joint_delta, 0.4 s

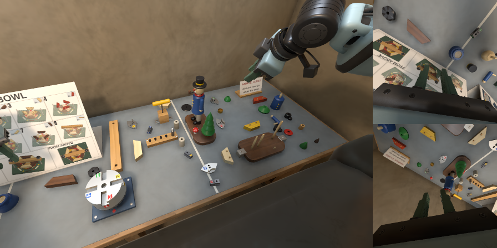R joints 132 76 -106 120 79 -72 1, 474 -377 319, 59 1 -81, -58 71 -41, 28. L joints 113 46 -120 71 107 -73 39, 551 392 134, -1 -1 -100, -33 94 -1, 30. Torso joints 504. Base. Head -20 45. Camera 107 -28 571, 66 -24 -71, -35 -94 0

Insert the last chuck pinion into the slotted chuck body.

R500500500500500500500501 L479496499454505509500500 B500500500 E501500
